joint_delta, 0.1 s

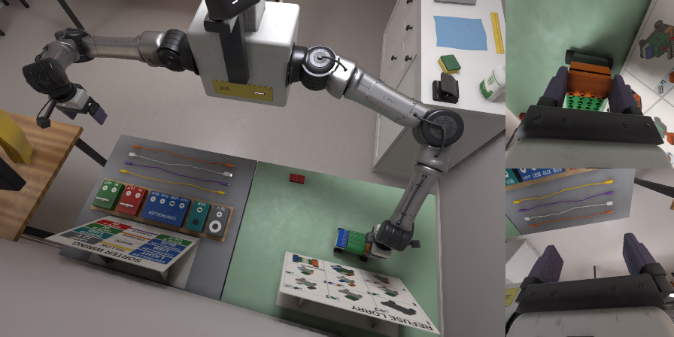R joints -1 87 29 126 105 -114 39, 315 -450 435, 0 0 -100, 0 -100 0, 94. L joints 77 74 -108 88 87 -59 101, 444 542 94, 0 0 -100, 100 -8 0, 62. Torso joints 376. Camera 689 230 1110, -40 -16 -90, -23 97 -7

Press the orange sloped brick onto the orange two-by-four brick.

R500500500499500499499500 L494496499496500507500490
